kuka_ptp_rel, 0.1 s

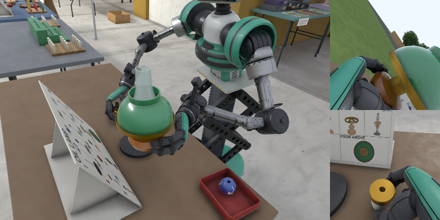R joints 67 32 -79 97 34 -43 87, 555 60 31, -2 58 -81, 100 3 0, 35, tips 15 18 124, 24 68 125, 6 69 125, -10 40 60, -21 40 55. L joints 3 37 9 121 148 53 -23, 564 456 243, 100 0 5, 0 -100 4, 80, tips 13 3 125, 23 -91 126, 5 -93 125, -8 -30 78, -22 -42 51. Torso joints 202. Base. Camera 726 886 618, -35 -76 -55, -92 39 5

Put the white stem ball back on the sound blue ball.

R: PTP_REL {A1 0.36, A2 0.25, A3 0.27, A4 0.63, A5 0.50, A6 -0.60, A7 -0.10}
R: GRIP(20.5)
R: SET_thumb({thumb_x 0.0, thumb_y 2.8, thumb_z -0.9})
R: SET_middle({middle_x -0.9, middle_y -1.5, middle_z 0.3})
R: SET_ring({ring_x 0.0, ring_y 0.0, ring_z -0.9})
R: SET_little({little_x -0.4, little_y 1.1, little_z -0.7})
L: GRIP(65.1)
